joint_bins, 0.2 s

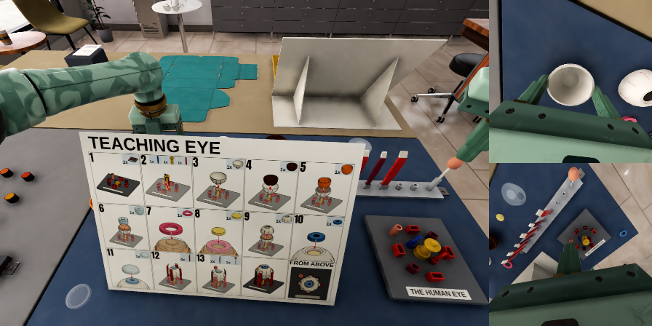R joints 117 68 -91 110 -125 127 -148, 455 -353 223, 0 -1 -100, -57 -82 1, 0. L joints 101 26 -106 58 126 -92 65, 637 234 47, -1 1 -100, 12 -99 -1, 82. Torso joints 254. Base. Camera 181 2 487, 67 2 -74, 3 -100 0

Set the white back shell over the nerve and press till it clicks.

128 128 128 128 128 128 128 0 133 130 129 131 132 122 132 167 128 128 128 128
